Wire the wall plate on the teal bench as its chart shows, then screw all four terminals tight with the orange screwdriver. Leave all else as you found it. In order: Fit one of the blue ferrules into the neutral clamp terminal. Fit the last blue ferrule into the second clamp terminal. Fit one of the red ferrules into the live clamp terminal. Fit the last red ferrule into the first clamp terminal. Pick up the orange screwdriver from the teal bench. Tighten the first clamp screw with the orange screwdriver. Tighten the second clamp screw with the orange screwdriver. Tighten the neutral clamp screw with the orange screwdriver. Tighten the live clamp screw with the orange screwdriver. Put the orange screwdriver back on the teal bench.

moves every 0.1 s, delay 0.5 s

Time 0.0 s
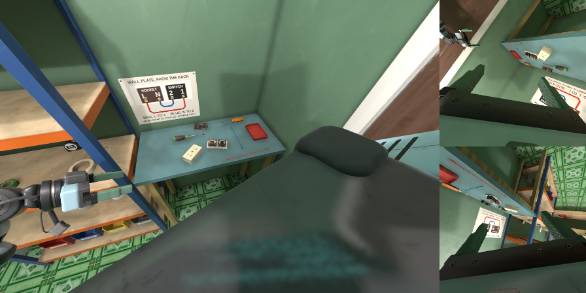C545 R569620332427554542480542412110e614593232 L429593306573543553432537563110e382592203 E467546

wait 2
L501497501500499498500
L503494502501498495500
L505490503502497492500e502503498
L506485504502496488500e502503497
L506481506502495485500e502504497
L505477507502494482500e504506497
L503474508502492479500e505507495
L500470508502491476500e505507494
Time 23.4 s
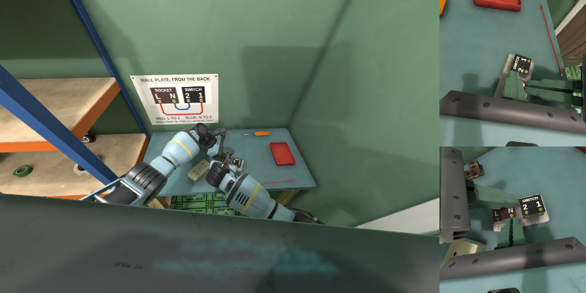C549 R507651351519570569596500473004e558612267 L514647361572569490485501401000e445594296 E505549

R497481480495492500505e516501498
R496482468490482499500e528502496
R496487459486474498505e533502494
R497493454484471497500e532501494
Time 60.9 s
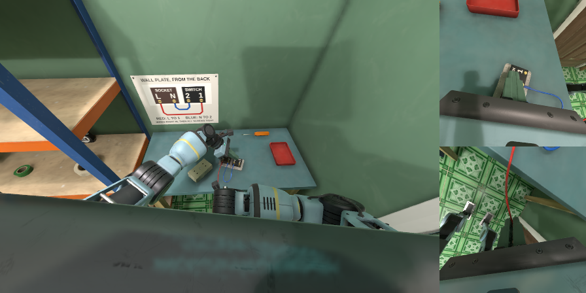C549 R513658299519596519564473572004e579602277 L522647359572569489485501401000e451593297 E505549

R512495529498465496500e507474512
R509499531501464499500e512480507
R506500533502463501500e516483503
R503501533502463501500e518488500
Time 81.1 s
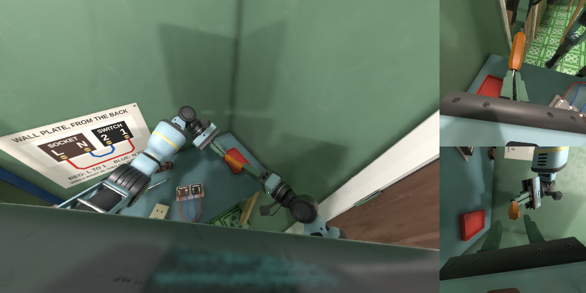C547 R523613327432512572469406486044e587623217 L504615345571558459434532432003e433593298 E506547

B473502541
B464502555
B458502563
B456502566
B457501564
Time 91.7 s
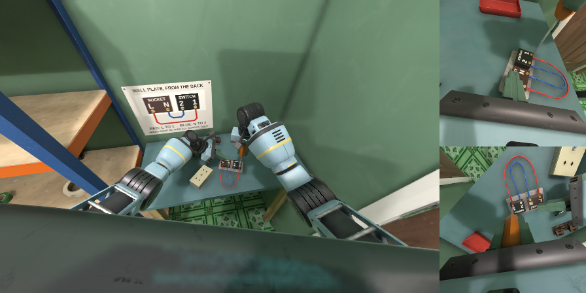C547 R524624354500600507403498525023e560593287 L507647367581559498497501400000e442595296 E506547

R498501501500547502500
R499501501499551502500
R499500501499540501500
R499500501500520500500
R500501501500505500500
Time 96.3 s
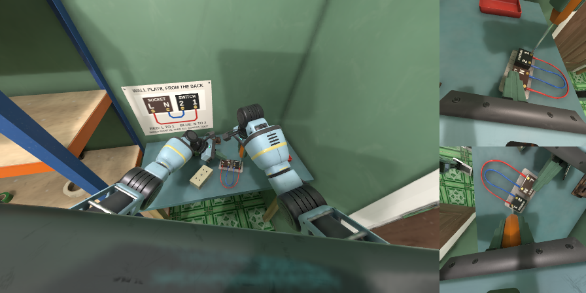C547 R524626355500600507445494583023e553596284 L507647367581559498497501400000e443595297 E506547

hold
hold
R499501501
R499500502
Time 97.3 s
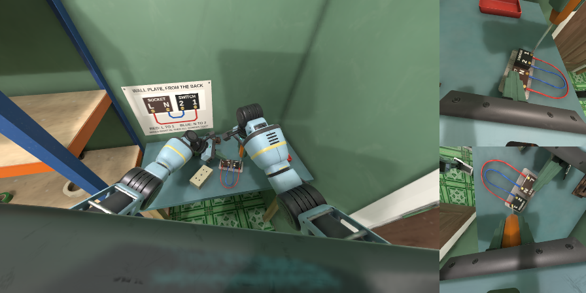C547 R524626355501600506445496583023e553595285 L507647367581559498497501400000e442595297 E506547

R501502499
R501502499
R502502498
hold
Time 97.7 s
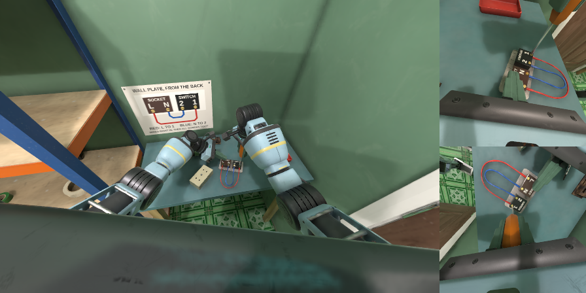C547 R524626355501600506445495583023e553595285 L507647367581559498497501400000e442595297 E506547

R501502500
R500503501
hold
hold
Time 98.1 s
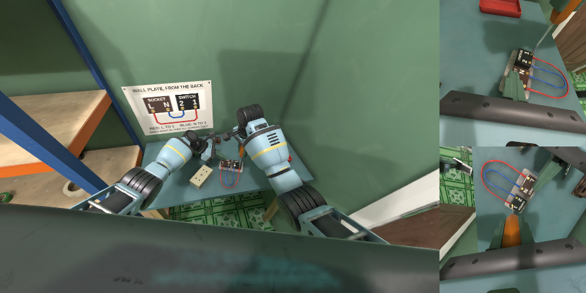C547 R524626355500600507445494583023e553595285 L507647367581559498497501400000e443595297 E506547

R500500500
R500498500
R499496500
R497495500
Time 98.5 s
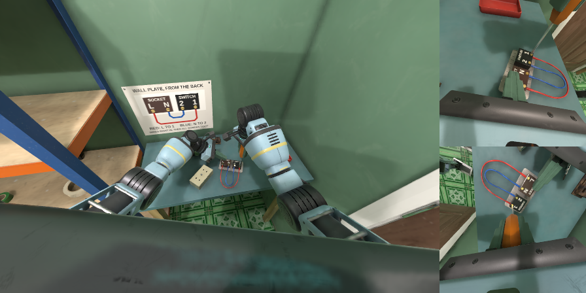C547 R524626355500600507445495583023e553595285 L507647367581559498497501400000e443595297 E506547

hold
hold
hold
R502503500
R504506500
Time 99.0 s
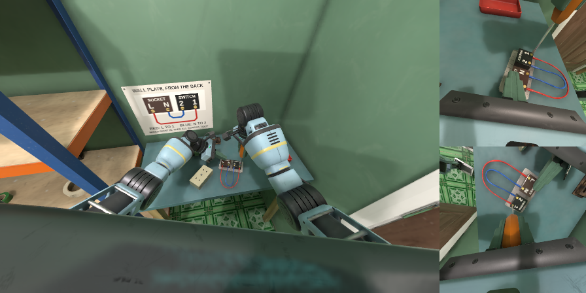C547 R524625354501600506445496583023e553595285 L507647367581559498497501400000e442595297 E506547

R503507501
R501505501
R500503501500501500500
hold
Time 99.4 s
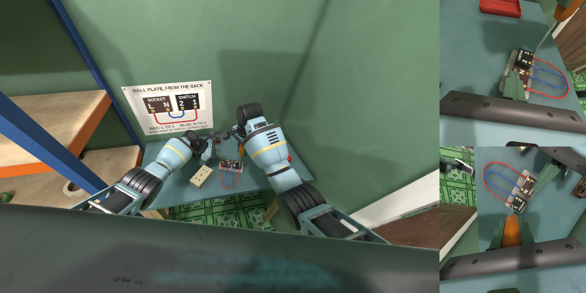C547 R523624354501600506445496583023e553595285 L507647367581559498497501400000e442595297 E506547

hold
hold
R500502501
R500501501e496501499
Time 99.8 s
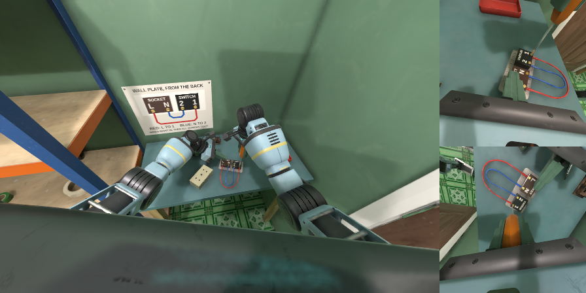C547 R524626355501600506445496583023e553595285 L507647367581559498497501400000e442595297 E506547

hold
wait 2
R499501502
hold
R498501503
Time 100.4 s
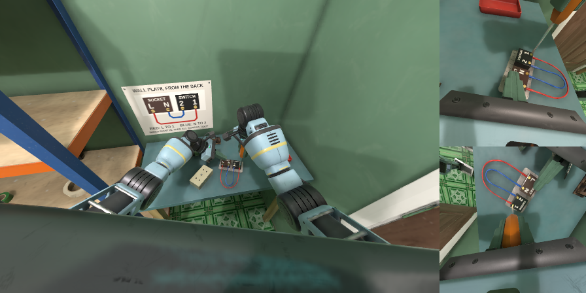C547 R524626354501600506445496584023e553595285 L507647367581559498497501400000e442595297 E506547

hold
R499502502
R500502500
R501503499
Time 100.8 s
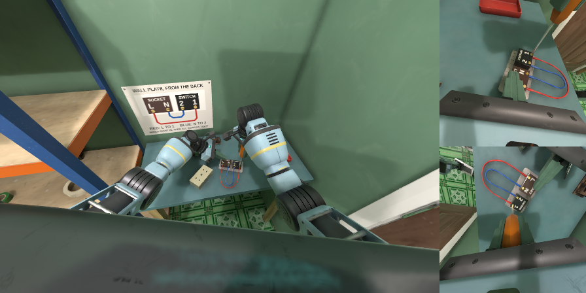C547 R524626355501600506445496584023e552595285 L507647367581559498497501400000e442595297 E506547

hold
hold
hold
R500502501
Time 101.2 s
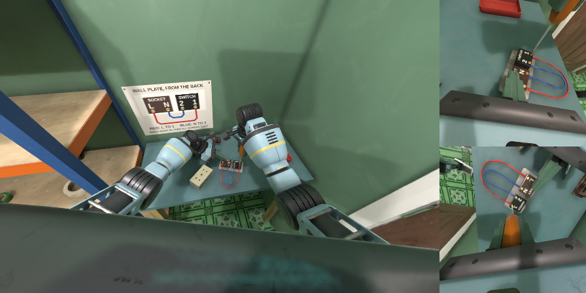C547 R524626355501600506445496584023e552594285 L507647367581559498497501400000e443595297 E506547

R500500501
R500501501
hold
hold
R501501500
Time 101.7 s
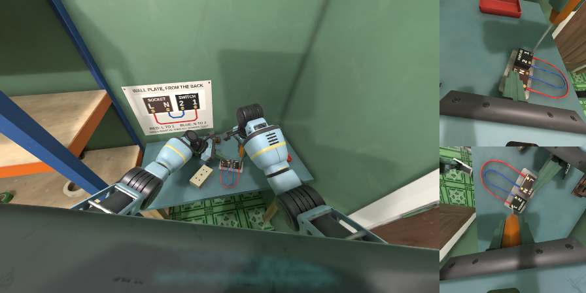C547 R524626355501600506445495584023e552595285 L507647367581559498497501400000e443595297 E506547

R501502499
hold
R501502499
hold
R502502499
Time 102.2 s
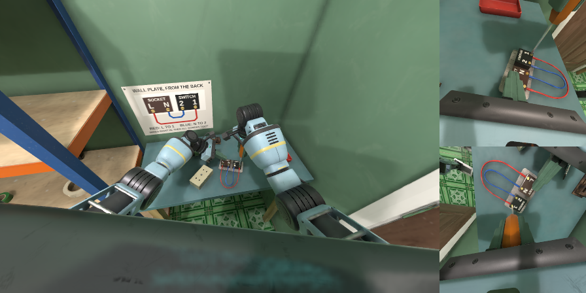C547 R524626355501600506445496584023e552595285 L507647367581559498497501400000e443595297 E506547

hold
R501503500
R500503501
hold
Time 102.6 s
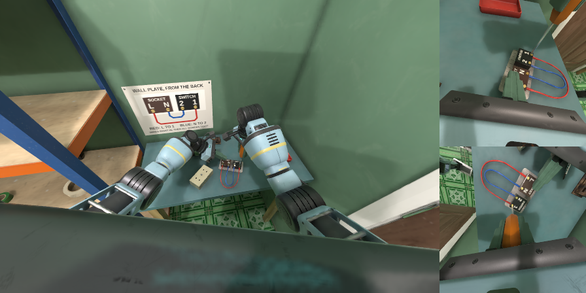C547 R524626355500600507445495584023e552595284 L507647367581559498497501400000e443595297 E506547

hold
hold
R499502501
R499500502
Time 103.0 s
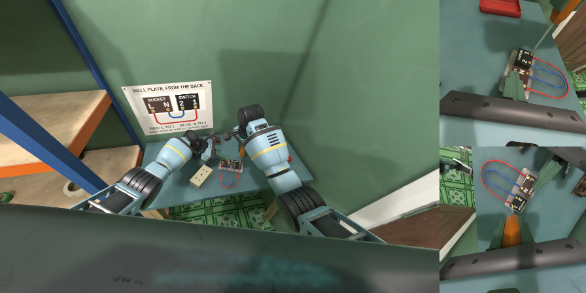C547 R524626355500600507445494584023e553596284 L507647367581559498497501400000e443595297 E506547

hold
R499501501
hold
R500501500
R501502499
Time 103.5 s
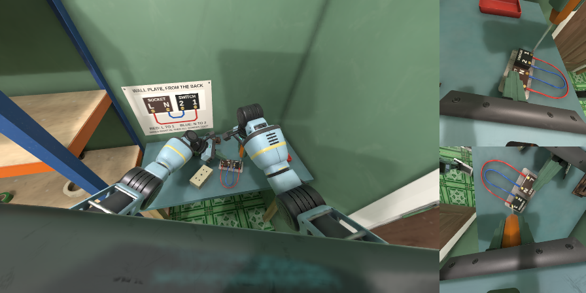C547 R524626355501600506445495584023e552595285 L507647367581559498497501400000e443595297 E506547

hold
R502502499
hold
R502502499
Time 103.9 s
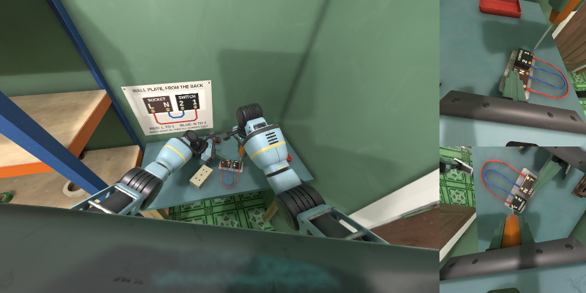C547 R524626355501600506445496584023e552595285 L507647367581559498497501400000e442595297 E506547

hold
R501503500
R500503501
hold
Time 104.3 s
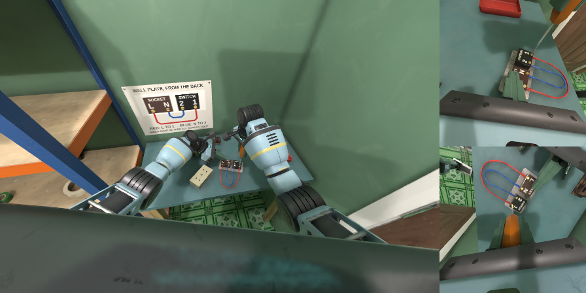C547 R524626355500600507445495584023e553595284 L507647367581559498497501400000e443595297 E506547

hold
hold
R500501500
R500498500
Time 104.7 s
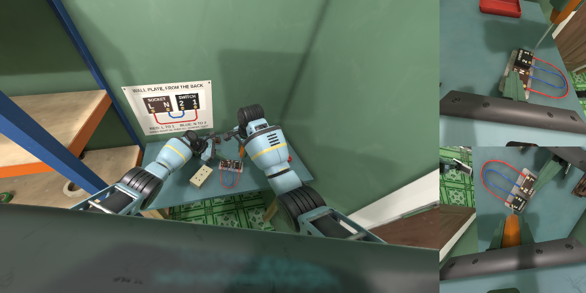C547 R524626355500600507445494584023e553596284 L507647367581559498497501400000e443595297 E506547

R499496499
R497495500
R497497500
hold
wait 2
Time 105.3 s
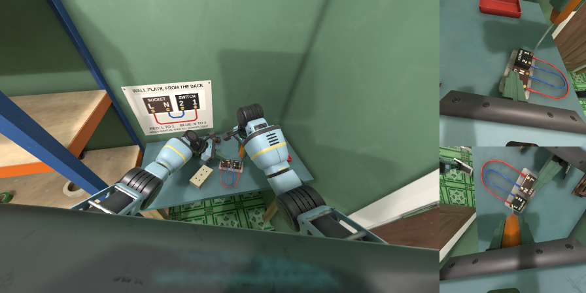C547 R524626355501600506445495584023e552595284 L507647367581559498497501400000e443595297 E506547

R500501501499519501500
R500501501499539502500
R500501501499546502500e492500499
R500501501499543501500e500499501
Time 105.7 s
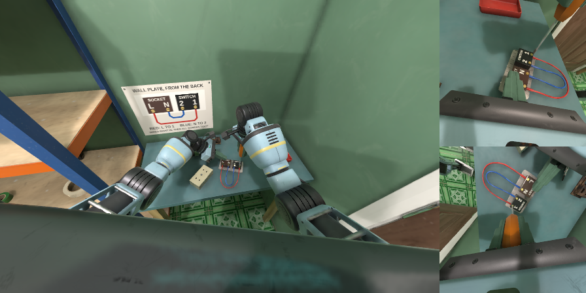C547 R523624354501600506445495584023e552595285 L507647367581559498497501400000e443595297 E506547

R501501501500527501500
R501501501500510501500
hold
hold
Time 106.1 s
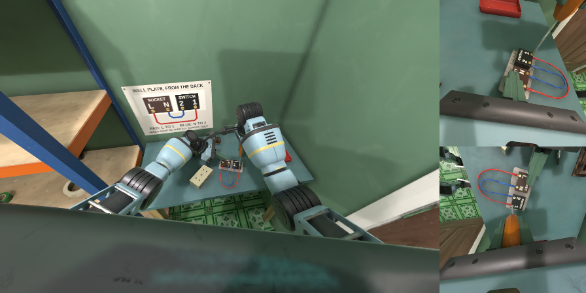C547 R523624354500600505480495598023e549595284 L507647367581559498497501400000e443595297 E506547

R501503499
R502506499
R502506499
R501504500
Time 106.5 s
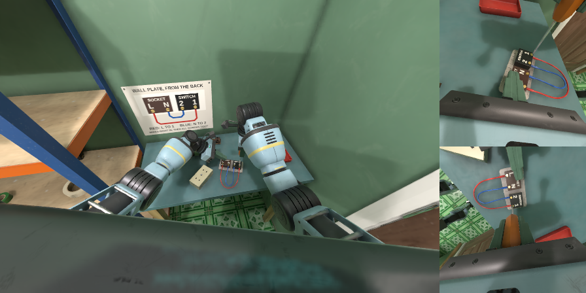C547 R523625354500600504513496599023e549595284 L507647367581559498497501400000e442595296 E506547

hold
hold
R501502500
R501501500
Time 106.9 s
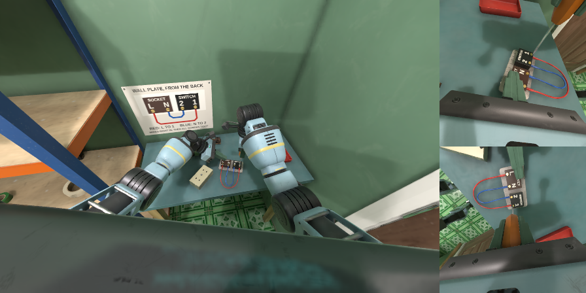C547 R524626354500600504512496599023e549595284 L507647367581559498497501400000e442595296 E506547

hold
R500501501
R500501502
hold
R501501503
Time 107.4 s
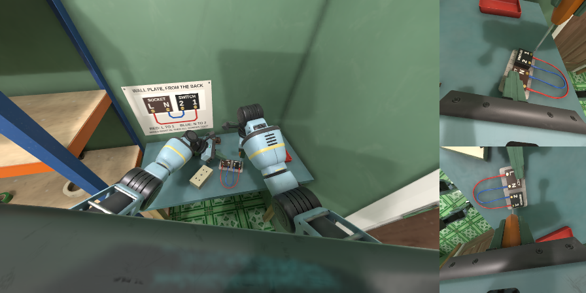C547 R524626354500600505512495599023e550596284 L507647367581559498497501400000e442595296 E506547

hold
R500501503
R500501503
R500501501
R499502499
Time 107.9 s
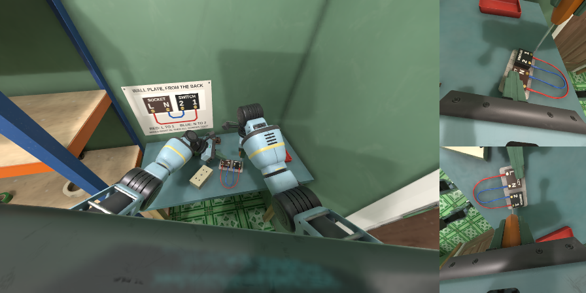C547 R524626354500600504512496599023e549595284 L507647367581559498497501400000e442595296 E506547

hold
hold
R500502500
hold
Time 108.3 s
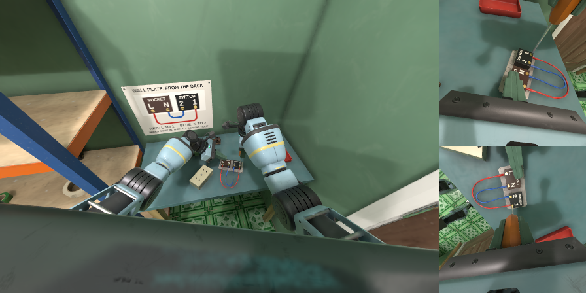C547 R524626355501600503512496599023e549594285 L507647367581559498497501400000e442595296 E506547

R500502500499503500500
R500502500499517501500
R500503500499533501500e497500499
R500503499499544502500
R500503499499550503500
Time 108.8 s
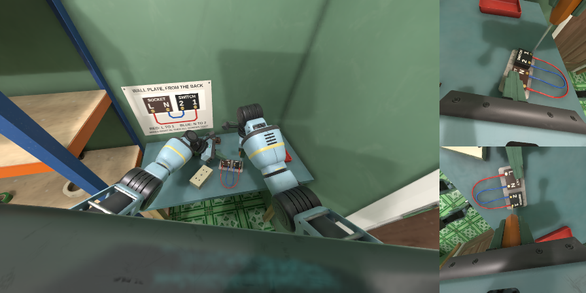C547 R524626355501600505512495599023e549595284 L507647367581559498497501400000e442595296 E506547

R500503499499552503500e494500498
R499503499498552503500e501500500
R500503500498552503500e500500500
R499503499498551503500e498501499
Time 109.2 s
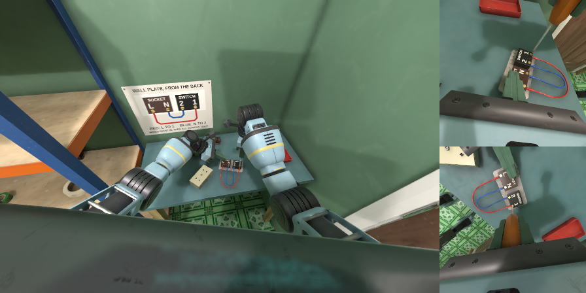C547 R524626355501600504536496593023e548595284 L507647367581559498497501400000e442595297 E506547

R499503499499552503500e499502499
R499503499499552503500e500502499
R499503500498552503500e502501500
R499503500498550503500e500501500
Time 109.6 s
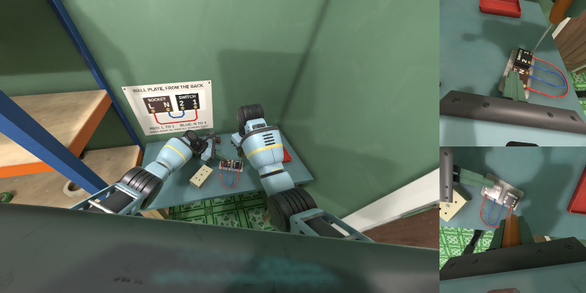C547 R524626355499600504591499542023e546595283 L507647367581559498497501400000e443595297 E506547

R499503500499541502500e501501500
R499502500499529502500e505501500
R500500500
R500497500499497500500e508498504
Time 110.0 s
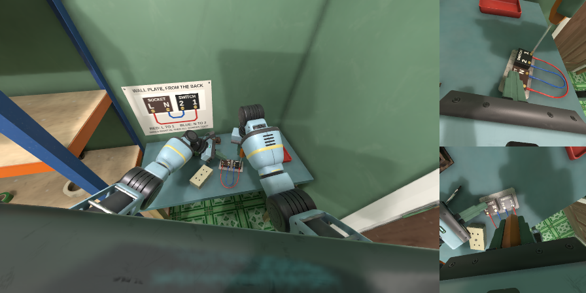C547 R524626354498600504594503467023e546596283 L507647367581559498497501400000e443595297 E506547

R500495500500475499500e514496506
R500494500500457498500e516494508
R501497500500450498500
R501500500500448498500
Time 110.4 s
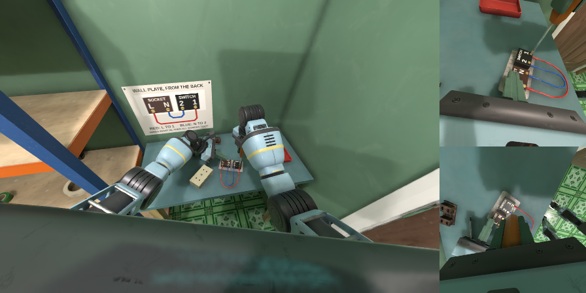C547 R524626355498600505559505419023e547596283 L507647367581559498497501400000e443595297 E506547

R500500501500448498500
R500500501501448498500
R500501501501448498500
R500500500500448497500
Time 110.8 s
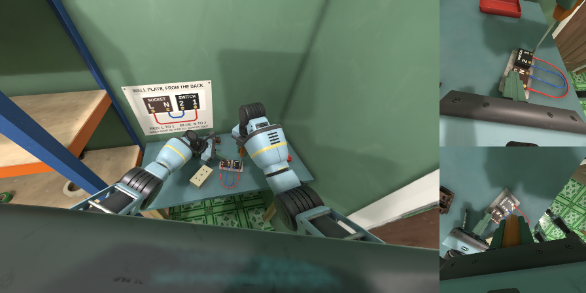C547 R523624354498600504582504442023e552595285 L507647367581559498497501400000e442595297 E506547

R500500500500448497500
R500500501500448498500
R500501501500448498500
R500501501501448498500
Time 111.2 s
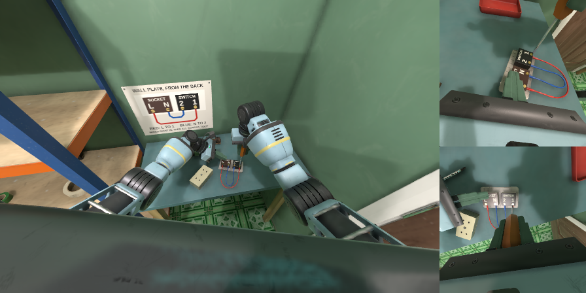C547 R524624354499600503599501516023e558592287 L507647367581559498497501400000e442595296 E506547

R500501501501447498500
R499500501500448498500
R499500501500448498500
R499500501500452498500
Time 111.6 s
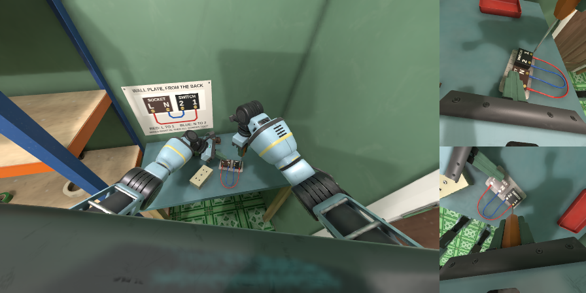C547 R523624354501600503558497582023e564589290 L507647367581559498497501400000e442595297 E506547

R500501500500469499500
hold
hold
R500500501500500500500
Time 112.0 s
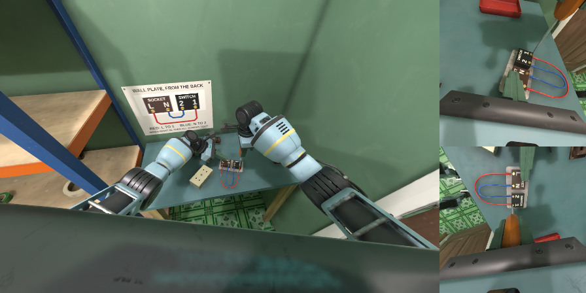C547 R523624354501600505482495598023e569585292 L507647367581559498497501400000e442595297 E506547

hold
R500500501500496499500
R500500500501478498500
R501499500501459498500
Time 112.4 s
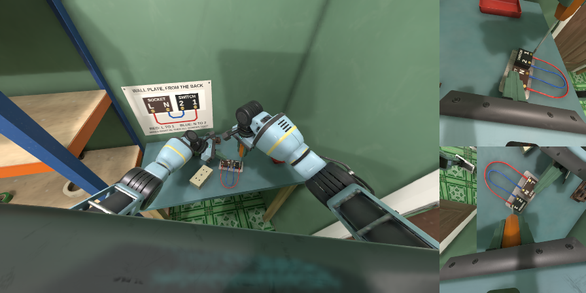C547 R523624354501600505440496580023e572583293 L507647367581559498497501400000e442595297 E506547

R502498500500450498500
R501498501500452498500
R501499501500470499500
R500500501500489500500
hold
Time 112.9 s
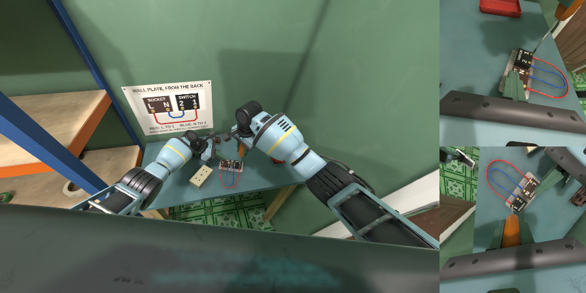C547 R523624354501600506429496570023e572582293 L507647367581559498497501400000e442595297 E506547

hold
R500501500500523501500
R499502500500545502500
R498502500500552502500
